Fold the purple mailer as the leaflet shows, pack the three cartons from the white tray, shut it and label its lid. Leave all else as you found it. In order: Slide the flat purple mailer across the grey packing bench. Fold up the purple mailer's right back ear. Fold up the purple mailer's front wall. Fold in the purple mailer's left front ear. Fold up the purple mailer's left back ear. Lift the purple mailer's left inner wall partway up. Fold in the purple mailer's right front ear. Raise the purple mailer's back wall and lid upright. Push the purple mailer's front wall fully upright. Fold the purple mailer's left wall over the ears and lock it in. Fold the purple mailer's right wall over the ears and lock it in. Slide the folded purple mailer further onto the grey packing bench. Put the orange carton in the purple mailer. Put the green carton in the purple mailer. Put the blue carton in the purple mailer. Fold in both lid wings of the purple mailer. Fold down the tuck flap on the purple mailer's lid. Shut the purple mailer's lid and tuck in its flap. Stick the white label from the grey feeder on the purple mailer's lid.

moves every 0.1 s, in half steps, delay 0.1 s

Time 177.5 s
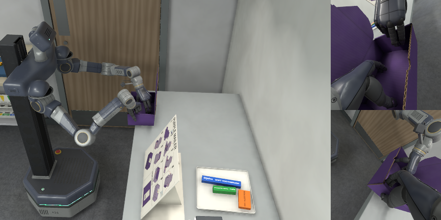C536 R465785614527596490498510599014t516538623i523567625m505566626r490543556l478541551e403777560 L474794652501600499436501577087t515504624i524403625m506402624r490460565l479461558e410768728

R501490488504502498500
R501490486510502499500
R499490486512502499500
R499488486514502499500t501523489
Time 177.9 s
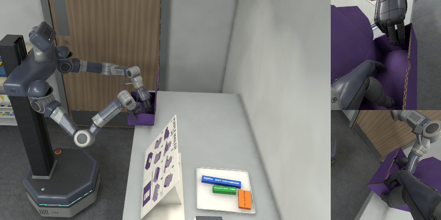C536 R465785614528596495498506600013t516538623i523567625m503565625r490543556l478541551e402778559 L474794652501600499436501577087t515504624i523403625m506402624r490460565l479461558e410768728

R501488486514502499500
R501488486514502499500
hold
Rt501521490m502477488
